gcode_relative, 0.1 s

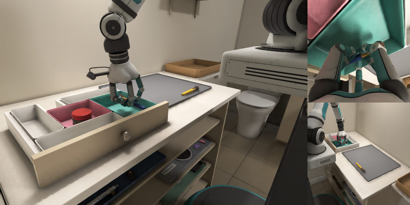R 433 309 860, 0 -20 -98, -2 -98 20, 21, tips 0 -16 142, 14 -10 142, 11 16 144, -11 17 144, -13 -10 142. Base. Camera -16 703 1103, 59 -71 -38, -76 -65 4

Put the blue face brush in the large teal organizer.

G91 G1 X0.2 Y0.4 Z-8.0 A0.0 B0.0 C0.0 S5.9
